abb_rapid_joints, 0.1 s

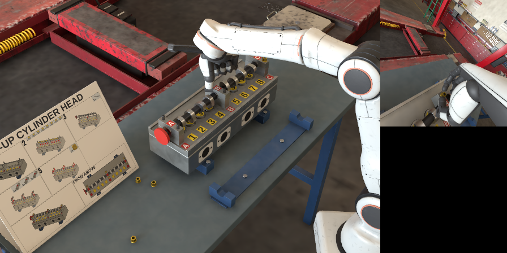R joints 36 15 93 -57 69 59, 499 -446 186, 0 0 -100, -12 -99 0, 8, tips 24 45 155, 27 85 157, 9 63 100, -14 60 89, -31 58 80. Torso joints 416. Base. Camera 478 805 1178, 5 -73 -68, -100 -7 0
MoveAbsJ [35.5,15.3,92.6,-57.4,69.0,58.9], vmax, fine, tool0;
g_MoveTo 7.9;
Set_thumb [23.9,44.8,154.8];
Set_index [27.4,84.7,156.9];
Set_middle [9.1,63.2,99.5];
Set_ring [-14.3,59.7,88.6];
Set_little [-31.0,58.4,80.0];
Set_torso [415.9];
Set_base [0.0,0.0,0.0];

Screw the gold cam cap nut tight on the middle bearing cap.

g_MoveTo 0.8;
Set_thumb [10.9,50.8,154.8];
Set_index [39.5,79.7,156.9];
Set_middle [9.1,63.2,99.6];
Set_ring [-14.3,59.7,88.8];
Set_little [-30.5,58.4,80.0];
Set_base [0.1,-0.1,0.0];
